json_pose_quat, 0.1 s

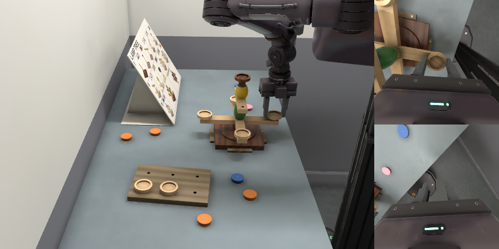R 215 -430 172, 0 0 -100, -42 -91 0, 43. L 219 -37 96, 0 0 -100, -94 -34 0, 48. Base. Camera 166 1192 764, 24 -83 -51, -96 -28 1
{"right": {"position": [0.215, -0.430, 0.172], "rotation": [0.001, -0.976, 0.216, 0.001], "gripper": 0.043}, "left": {"position": [0.219, -0.037, 0.096], "rotation": [0.000, -0.819, 0.573, 0.002], "gripper": 0.048}, "base": [0.000, 0.000, 0.000]}

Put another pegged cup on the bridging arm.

{"left": {"position": [0.219, -0.038, 0.095], "gripper": 0.038}}
